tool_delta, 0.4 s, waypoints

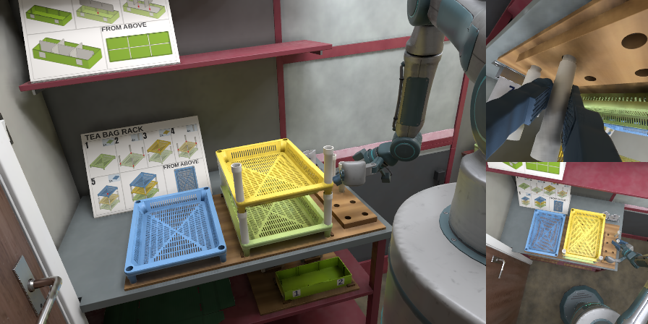R 260 538 945, -61 64 46, -60 0 -80, 19. Base. Camera 612, -4 42 90, 100 10 0

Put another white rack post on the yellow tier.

R482500485499500500481 B500500500
